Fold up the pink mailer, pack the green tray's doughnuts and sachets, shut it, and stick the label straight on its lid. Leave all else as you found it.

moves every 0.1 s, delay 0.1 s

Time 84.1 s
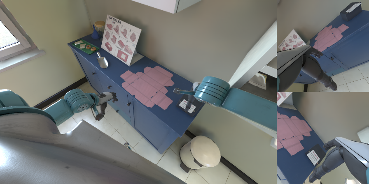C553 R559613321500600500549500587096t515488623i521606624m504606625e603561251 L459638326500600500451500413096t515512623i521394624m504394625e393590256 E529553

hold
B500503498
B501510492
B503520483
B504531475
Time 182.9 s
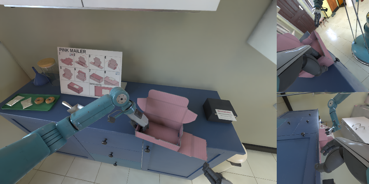C544 R572640275510561579411470535041t515519624i521575626m504575625e570596166 L499636321490600503404490526003t514461623i519444624m503441623e424594288 E510544

R502530506
R505522513
R507511518
R508504520
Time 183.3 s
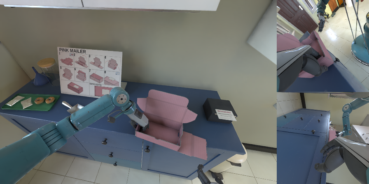C544 R574650280515556581408478532041t515519624i521575626m504575625e569601172 L499636320490600502404490526003t514461623i519444624m503441623e424594288 E510544

R507499518500499500500
R506487511501496501500
R505475505501492503500
R501468504501486506500
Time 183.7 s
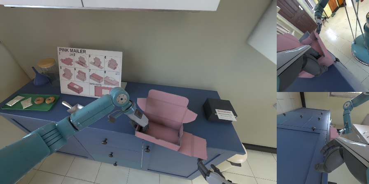C544 R576646285512556582407477529041t515519624i521575626m504575625e576602176 L499636320490600502404490526003t514461623i519443624m503441623e424594288 E510544

R496465508500481509500
R491466512498479512500m500501500
R487469515494478514500
R483473517489478517500e539498545
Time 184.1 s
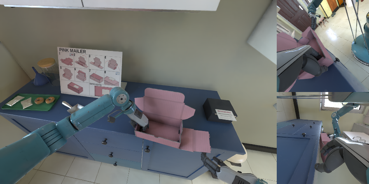C544 R572631289476557578408462500041t515519624i521575626m504574625e592601186 L499636321491600502404490525004t514462623i519444624m503442623e423594288 E510544

R480478519485480519500
R479483522480484521500
R477487525476489523500m499503501 L500504499i501521490m502510496
R476491526474495522500
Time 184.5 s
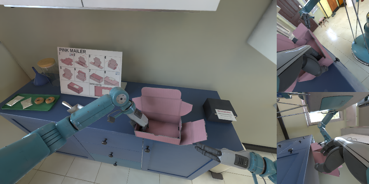C544 R563624296445562555422438492041t515519624i521575626m504574625e601602208 L498636321490600502404490525003t515462623i519444624m503443623e423594288 E510544

R477494525474499519500
R485497516483501512500
hold
Rm500502500
